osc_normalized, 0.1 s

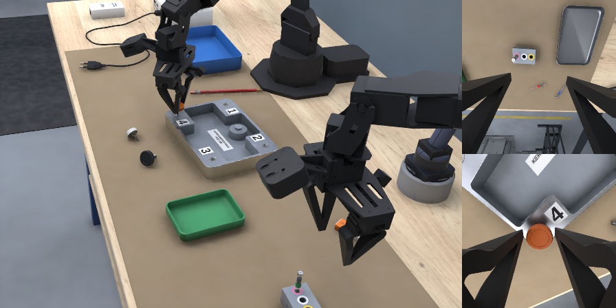R 401 -327 910, -1 0 -100, 56 83 0, 38. L 354 245 1032, 4 3 -100, -1 100 3, 66. Camera 686 709 1552, -30 -76 -58, -94 33 5

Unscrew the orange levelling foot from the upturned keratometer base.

[0.000, 0.000, 0.000, -0.004, 0.001, -0.366, -0.14, 0.000, 0.000, 0.000, 0.000, 0.000, 0.000, -1.00]
